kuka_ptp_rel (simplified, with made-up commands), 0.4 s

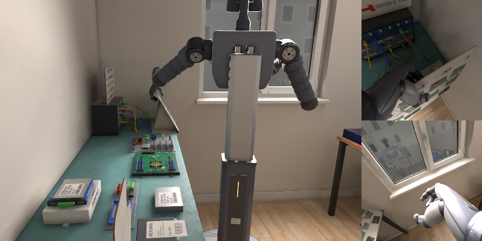R joints 14 31 4 134 43 -78 71, 510 -201 438, 34 74 -58, 91 -42 0, 26, tips 15 19 124, 15 75 125, 7 44 74, -10 40 66, -21 39 60. L joints 42 42 -18 57 38 -71 97, 663 518 229, 49 -44 -75, 0 -86 51, 38, tips 15 -21 124, 20 -74 125, 5 -73 125, -12 -73 121, -28 -75 109. Torso joints 925. Base. Camera -1401 176 577, 97 8 -25, 9 -100 1

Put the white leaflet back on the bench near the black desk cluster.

L: PTP_REL {A1 -0.05, A2 0.19, A3 0.11, A4 0.29, A5 0.10, A6 -0.25, A7 0.00}
L: GRIP(39.4)
